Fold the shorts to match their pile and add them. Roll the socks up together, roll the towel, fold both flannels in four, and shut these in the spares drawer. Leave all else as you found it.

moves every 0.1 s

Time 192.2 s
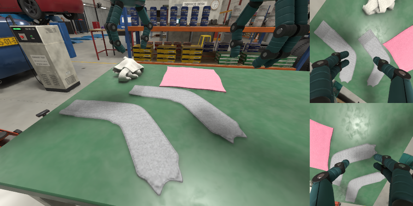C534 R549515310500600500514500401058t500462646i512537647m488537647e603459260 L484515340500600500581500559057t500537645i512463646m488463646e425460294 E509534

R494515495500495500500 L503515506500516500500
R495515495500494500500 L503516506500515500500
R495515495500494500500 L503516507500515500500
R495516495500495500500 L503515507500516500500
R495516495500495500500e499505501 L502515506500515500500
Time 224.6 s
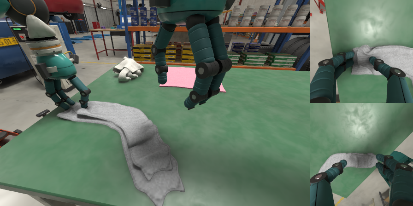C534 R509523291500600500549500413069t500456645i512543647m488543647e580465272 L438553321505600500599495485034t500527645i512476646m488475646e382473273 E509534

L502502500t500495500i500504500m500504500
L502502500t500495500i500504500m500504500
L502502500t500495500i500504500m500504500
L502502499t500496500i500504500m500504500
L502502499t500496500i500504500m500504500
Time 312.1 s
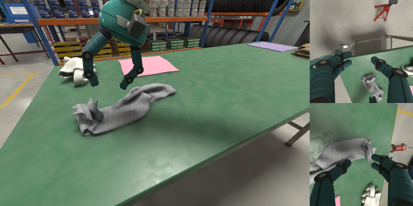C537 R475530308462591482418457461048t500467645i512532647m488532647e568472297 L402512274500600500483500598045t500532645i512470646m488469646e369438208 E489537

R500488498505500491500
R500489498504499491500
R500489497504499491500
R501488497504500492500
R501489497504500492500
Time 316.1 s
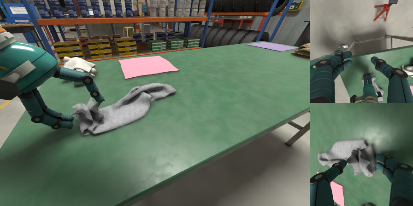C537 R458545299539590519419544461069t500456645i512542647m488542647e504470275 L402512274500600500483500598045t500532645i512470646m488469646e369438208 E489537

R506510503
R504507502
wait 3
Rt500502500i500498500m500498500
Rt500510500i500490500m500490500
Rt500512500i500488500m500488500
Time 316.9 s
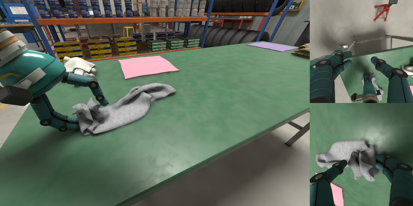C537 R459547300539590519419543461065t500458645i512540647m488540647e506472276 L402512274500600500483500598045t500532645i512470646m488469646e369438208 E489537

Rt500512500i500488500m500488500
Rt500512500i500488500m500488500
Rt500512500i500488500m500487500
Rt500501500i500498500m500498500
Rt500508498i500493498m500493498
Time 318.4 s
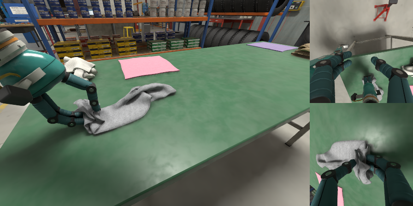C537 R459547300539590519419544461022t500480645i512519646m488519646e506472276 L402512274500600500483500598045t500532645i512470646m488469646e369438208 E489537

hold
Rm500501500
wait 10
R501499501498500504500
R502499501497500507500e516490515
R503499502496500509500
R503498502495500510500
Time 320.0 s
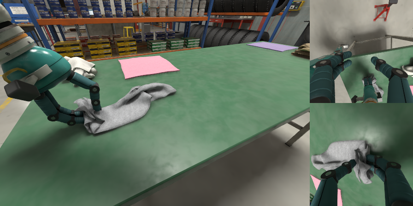C537 R460547300531594515415535460023t500480645i512519646m488519646e511468281 L402511274500600500483500598045t500532645i512470646m488469646e369437208 E489537

R503498501494500510500
R503499501494500511500
R503499502494500511500
R503499502494500512500
R504499502494500512500
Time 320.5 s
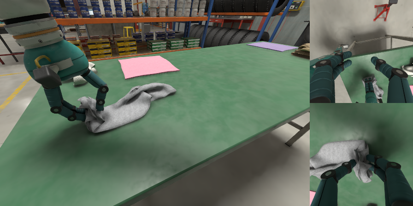C537 R461546301510599505410511457023t500480645i512519646m488519646e526468290 L402511274500600500483500598045t500532645i512470646m488469646e369437208 E489537

R504499502493500513500
R504499501493500513500
R504499502493500513500
R503499502493500513500e529507506
R504500502493500514500
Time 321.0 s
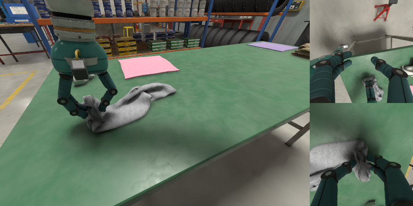C537 R463546301485599493411484457023t500480645i512519646m488519646e543471295 L402512274500600500483500598045t500532645i512470646m488469646e369437208 E489537

R504500502493500514500
R504502501493500513500
R503500502493500513500
R503500501493500514500
R503501501493500514500
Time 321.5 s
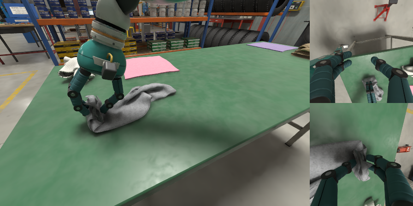C537 R464546302460590481419456461023t500480645i512519646m488519646e558480296 L402512274500600500483500598045t500532645i512470646m488469646e369438208 E489537

R504501502493500513500
R504501502493500513500
R503501501494500513500
R503501502494501513500
R503501502494500512500e514518493
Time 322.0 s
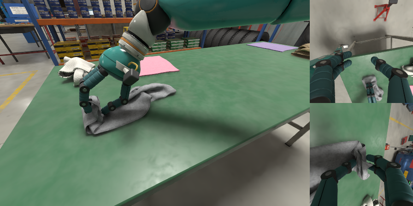C537 R466546303440574471433433468023t500480645i512519646m488519646e569492293 L402512274500600500483500598045t500532645i512470646m488469646e369438208 E489537

R503501502494500512500
R502500501494500511500
R502501501495500510500
R502501501495500510500
R502501500495500510500
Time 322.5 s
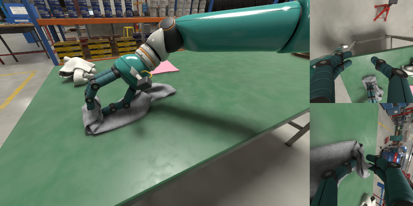C537 R467545303426557464449418475023t500480645i512519646m488519646e574502288 L402512274500600500483500598045t500532645i512470646m488469646e369437208 E489537

R501501501496500508500
R501501500498500505500
R500500500
hold
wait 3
R501499500t500496500i500504500m500504500
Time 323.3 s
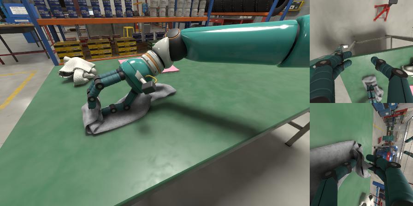C537 R467546304422549463456413478023t500480645i512519646m488519646e574506286 L402512274500600500483500598045t500532645i512470646m488469646e369437208 E489537

R501498500t500488500i500512500m500512500
R501497500t500488500i500512500m500512500
R501497501
R501497501i500505500
R501497501i500502500m500502500
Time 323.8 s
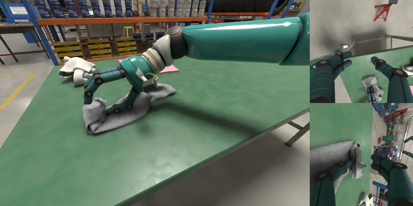C537 R468544304422550463455413478047t500468645i512531646m488531646e575505286 L402512274500600500483500598045t500532645i512470646m488469646e369438208 E489537

R501497501
R501497500
hold
hold
hold
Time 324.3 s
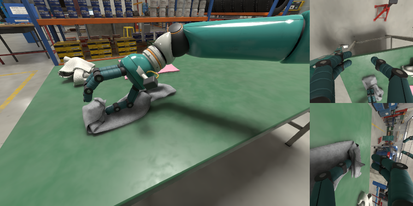C537 R468543304422550463456413478048t500467645i512532646m488532646e576505286 L402512274500600500483500598045t500532645i512470646m488469646e369438208 E489537

R505498503
R511495506
R513493506
R511493505500500499500e508491502
R508492504501500496500
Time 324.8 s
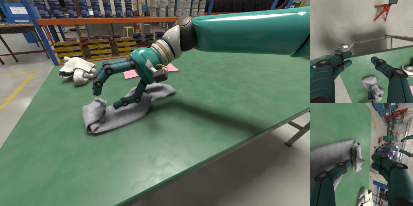C537 R473540307422551463454414478048t500467645i512532646m488532646e579503286 L402512274500600500483500598045t500532645i512470646m488469646e369438208 E489537

R504491503503500494500
R502491501505500490500
R501489500506500487500
R500488500507500486500
R500489500507500486500
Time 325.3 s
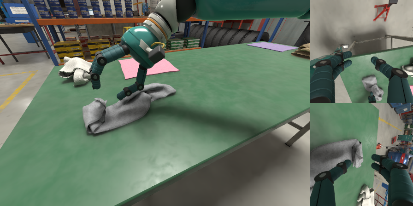C537 R474535307435570469437428470048t500467645i512532646m488532646e579490291 L402512274500600500483500598045t500532645i512470646m488469646e369438208 E489537

R500489500507499486500
R500489500507500486500
R499491500507500486500e484470509
R499493500507500485500
R498494499507500485500
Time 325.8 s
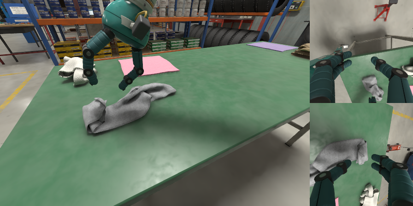C537 R475530307457588480421452462048t500467645i512532646m488532646e571474296 L402512274500600500483500598045t500532645i512470646m488469646e369437208 E489537

R496494498507500486500
R494495497507500486500
R493496496507500487500
R491496495506500487500
R489497495506500487500
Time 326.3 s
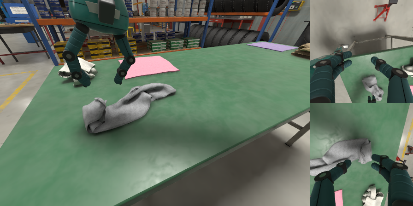C537 R471528305481598491412479458048t500467645i512532646m488532646e556464298 L402512274500600500483500598045t500532645i512470646m488469646e369437208 E489537

R488498495506500488500
R489498495505500489500
R490499495505500490500
R491500495505499492500
R494499497503500495500
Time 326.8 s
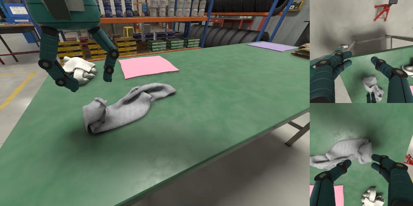C537 R466527303499600500410499457048t500467645i512532646m488532646e540459295 L402512274500600500483500598045t500532645i512470646m488469646e369438208 E489537

hold
R500500500
hold
R499501500t500496500i500504500m500504500
R495504498502499497500t500489500i500511500m500511500e487497495
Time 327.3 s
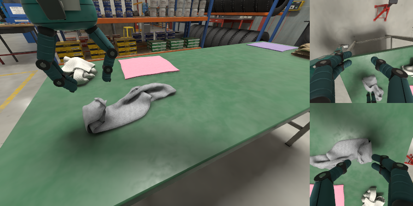C537 R465528303501600501410501457051t500466645i512533646m488533646e538459294 L402512274500600500483500598045t500532645i512470646m488469646e369438208 E489537

R490508496503499493500e475498491
R487510495505500491500
R488514495505500489500
R489512497506500488500
R491514497506500488500
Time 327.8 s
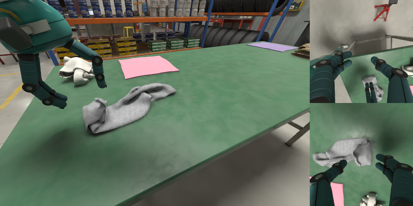C537 R460534301521597509412523458069t500456645i512542646m488542646e521460287 L402512274500600500483500598045t500532645i512470646m488469646e369438208 E489537

R494515497506500490500
R497515499505500492500
R500516501503500495500
R502516501
R504515501
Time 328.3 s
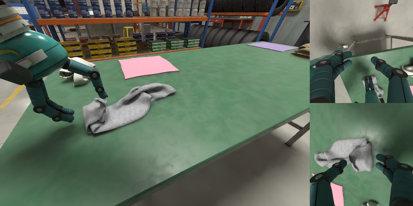C537 R459543301531594515415534459069t500456645i512542646m488542646e511466281 L402512274500600500483500598045t500532645i512470646m488469646e369438208 E489537

R505515502
R506514503
R506511503
R504506502
hold
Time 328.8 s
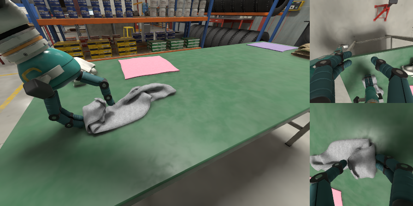C537 R462548302531594515415534459069t500456645i512542646m488542646e513470282 L402512274500600500483500598045t500532645i512470646m488469646e369438208 E489537

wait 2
Rt500509500i500491500m500491500
Rt500512500i500488500m500488500
Rt500512500i500488500m500488500
Rt500512500i500488500m500488500
Rt500512500i500488500m500488500
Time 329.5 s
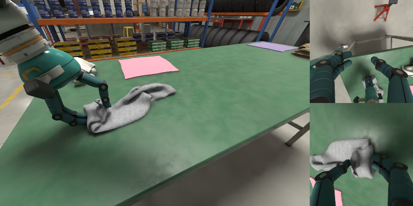C537 R462548302531594515415534459044t500469646i512530647m488530647e513470282 L402512274500600500483500598045t500532645i512470646m488469646e369438208 E489537

Rt500512500i500488500m500488500
Rt500512500i500488500m500488500
Rt500505499i500496499m500496499
Rt500514495i500489497m500489497
Rt500521490i500483493m500483493
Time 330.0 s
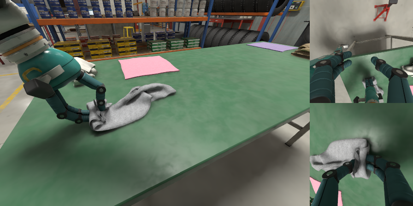C537 R462548302531594515415534459017t500484645i512517646m488517646e513470282 L402512274500600500483500598045t500532645i512470646m488469646e369438208 E489537

Rt500521491i500483494m500483494
Rt500514494
Rt500512495i500490497m500490497
Rt500510496i500491497m500491497
Rt500508497i500492498m500492498
Rt500507498i500493498m500493498
Rt500506498i500495498m500495498
Rt500505499i500496499m500496499
Rt500503499i500497499m500497499
Rt500501500i500498500m500498500
Ri500498500m500498500
Rt500500501i500499500m500499500
hold
hold
Rt500501500
hold
Ri500499500m500499500
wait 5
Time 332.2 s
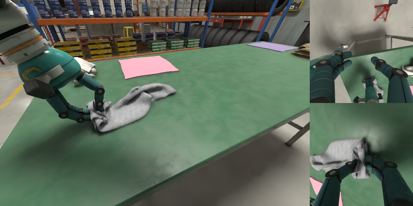C537 R462548302531594515415534459009t500487646i512513647m488514647e513470282 L402512274500600500483500598045t500532645i512470646m488469646e369438208 E489537

R502500501498500504500
R503499502496500507500e517494512
R504498502496500509500
R504498501495500510500
R504499502494500510500
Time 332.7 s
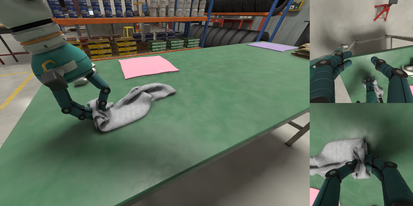C537 R463547303516598508411518457009t500487646i512513647m488514647e522468288 L402512274500600500483500598045t500532645i512470646m488469646e369438208 E489537

R504499502494500510500
R504498502494500511500
R504498502494500512500
R505499502494500512500
R505499502494500513500
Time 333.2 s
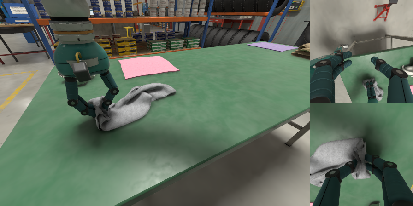C537 R465547304494600497410494457009t500487646i512513647m488514647e538470294 L402512274500600500483500598045t500532645i512470646m488469646e369438208 E489537

R505499503493500513500
R505499503493500513500e529508505
R505500502493500513500e529509503
R505500502493500514500
R504500502493500514500
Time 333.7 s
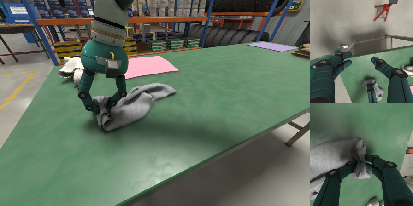C537 R467546305469594485415465459009t500487646i512513647m488514647e554475297 L402512274500600500483500598045t500532645i512470646m488469646e369438208 E489537

R505500502493500514500
R505500502493500514500
R505500502493500513500
R504500502493500513500
R504501503493500514500
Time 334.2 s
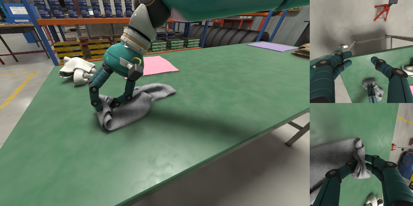C537 R469546306446580474428440465009t500487646i512513647m488514647e568486294 L402512274500600500483500598045t500532645i512470646m488469646e369438208 E489537

R504501503493500513500
R504500502494501513500
R504500502494501513500
R504501502494500512500e510518491
R503501502494500512500e507517492
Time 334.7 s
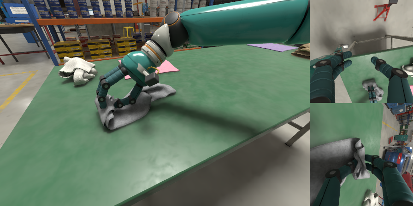C537 R471546307429561466445421473009t500487646i512513647m488514647e575497290 L402512274500600500483500598045t500532645i512470646m488469646e369438208 E489537

R503501502494500511500
R503502501495500510500
R503500501495500510500
R503501501495500510500
R502501501496500508500
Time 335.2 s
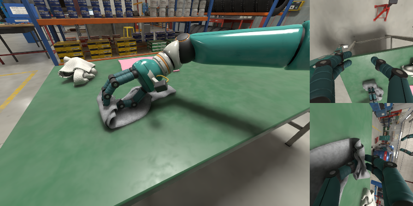C537 R473546308419543461461410481009t500487646i512513647m488514647e577507285 L402512274500600500483500598045t500532645i512470646m488469646e369437208 E489537

R501501500498500505500
hold
R500500500
hold
Rt500500499
R500499500t500496500i500503500m500502500
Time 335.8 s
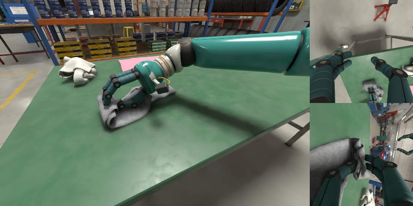C537 R473546308417540461464408482009t500487645i512513647m488514647e577509283 L402512274500600500483500598045t500532645i512470646m488469646e369438208 E489537

R501498500t500490500i500509500m500509500
R501497501t500486501i500513500m500513500
R501497501t500488500i500511500
R501497501
R501497501
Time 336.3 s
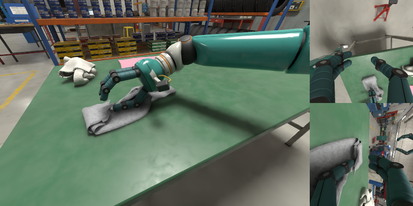C537 R474544308417540461464409482036t500473646i512525647m488526647e578508284 L402512274500600500483500598045t500532645i512470646m488469646e369438208 E489537

R501497500
R501498500
R501499500
hold
hold
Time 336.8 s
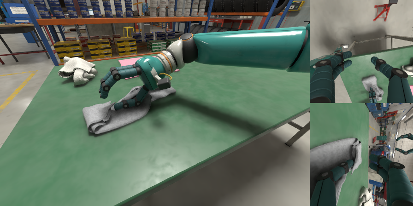C537 R474543308417540461464409482038t500472645i512526647m488527647e578508284 L402512274500600500483500598045t500532645i512470646m488469646e369438208 E489537

R505498503
R511496506
R513494507
R512494506500500499500
R508494504501500497500
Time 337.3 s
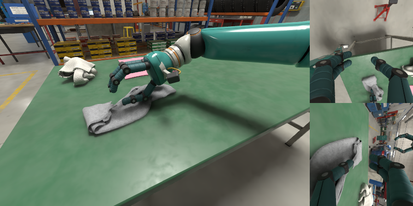C537 R480541311418542461462409482038t500472645i512526647m488527647e581506284 L402512274500600500483500598045t500532645i512470646m488469646e369438208 E489537

R504493502503500494500
R503492501505500490500e505478510
R502491500506500488500e503473512
R501491501507500487500e500472512
R500491500507500486500
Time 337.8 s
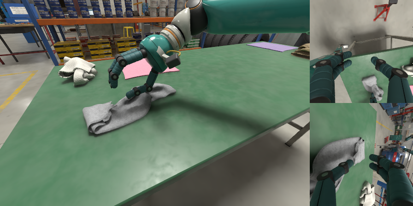C537 R481537311428561466445421473038t500472645i512527647m488527647e583495289 L402512274500600500483500598045t500532645i512470646m488469646e369437208 E489537

R500490500506499486500
R500490500506499486500
R500491500507500486500
R499492500508500485500
R499493499507500485500
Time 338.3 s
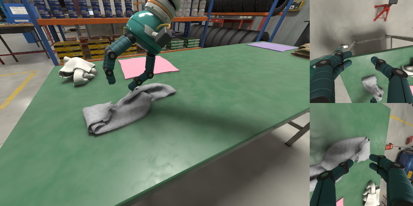C537 R481532311448582476426443464038t500472645i512527647m488527647e579480294 L402512274500600500483500598045t500532645i512470646m488469646e369438208 E489537

R499493499507500486500
R497494499507500486500e481475506
R496494498507500486500
R494494497507500486500
R491495496507500487500
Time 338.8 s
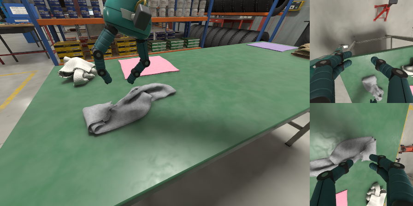C537 R479529310472595487414469459038t500472645i512527647m488527647e568467297 L402512274500600500483500598045t500532645i512470646m488469646e369438208 E489537

R490496496506500488500
R489497495506500488500
R488497494506499488500
R489497494505500489500
R489498494505500490500
